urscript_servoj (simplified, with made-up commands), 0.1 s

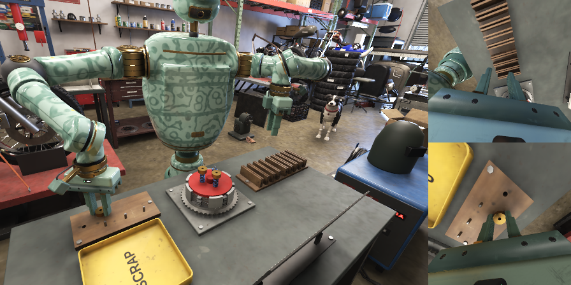R joints 92 66 -104 102 -121 85 39, 455 -375 888, 1 0 -100, -44 -90 0, 25. L joints 100 44 -86 117 -124 116 107, 416 171 1041, -1 1 -100, 95 -31 -1, 34. Torso joints 332. Base. Camera 951 -299 1304, -81 39 -43, 40 91 6
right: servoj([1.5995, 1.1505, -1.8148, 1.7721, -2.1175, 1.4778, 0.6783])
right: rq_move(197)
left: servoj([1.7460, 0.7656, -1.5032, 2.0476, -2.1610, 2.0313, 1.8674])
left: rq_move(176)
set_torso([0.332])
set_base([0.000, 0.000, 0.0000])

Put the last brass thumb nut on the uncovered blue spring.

right: rq_move(255)
set_base([0.000, 0.000, 0.0003])
